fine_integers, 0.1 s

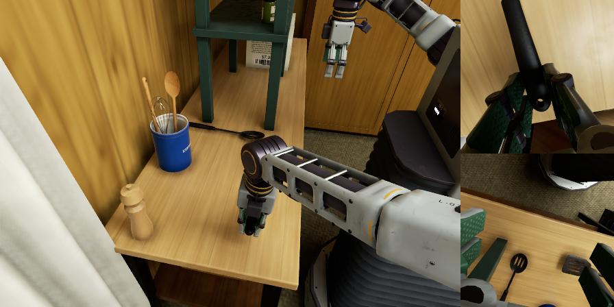R 384 -193 1145, 0 0 -100, 0 100 0, 112. L 553 265 917, 8 -4 -100, -100 0 -8, 24. Camera 510 714 1514, 16 -75 -64, -98 -21 0
38350,-19253,114525,-25,-31399,12,11192,55334,26451,91662,-21961,22024,-1330,2432

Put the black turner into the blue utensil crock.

38378,-19321,114471,-28,-31406,-2,11194,56780,24275,95458,-19889,22145,-997,0
